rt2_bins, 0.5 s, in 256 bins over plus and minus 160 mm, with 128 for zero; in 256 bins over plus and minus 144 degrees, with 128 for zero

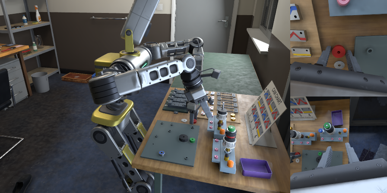R 448 -252 278, 45 12 -88, 26 -97 0, 38. L 364 114 14, 0 0 -100, -24 -97 0, 44. Base. Camera 472 -1044 703, -29 86 -43, 95 32 -2

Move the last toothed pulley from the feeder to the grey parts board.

0 128 128 128 128 128 128 167 129 127 148 128 128 128 150 128 128 128
